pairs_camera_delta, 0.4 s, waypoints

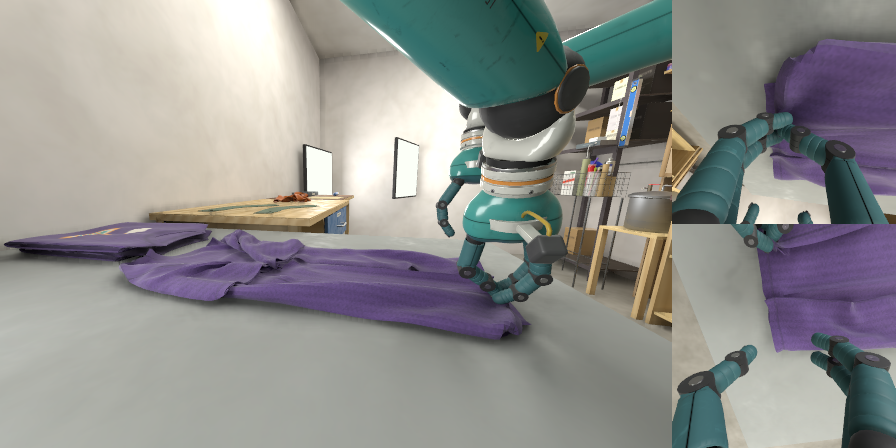R 257 10 423, -3 100 7, -94 -5 33, 60, tips 0 -39 146, 12 38 147, -12 38 146. L 219 90 303, 20 88 44, -94 5 33, 0, tips 0 2 141, 12 1 142, -12 -7 145. Base. Head -28 10. Camera 168, 0 -98 -17

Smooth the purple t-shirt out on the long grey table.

R: position x=+0 y=+0 z=+0 rotation rx=-0.4 ry=-0.1 rz=+0.5 grip=+1 thumb thumb_x=+0 thumb_y=-1 thumb_z=+0 index index_x=+0 index_y=+1 index_z=+0 middle middle_x=+0 middle_y=+1 middle_z=+0 | L: position x=+3 y=+1 z=-6 thumb thumb_x=+0 thumb_y=-20 thumb_z=-14 index index_x=+0 index_y=+13 index_z=-8 middle middle_x=+0 middle_y=+22 middle_z=-12 | base forward=+0 left=+0 turn_left=+0.0 | head pan=+0.2 tilt=+0.0
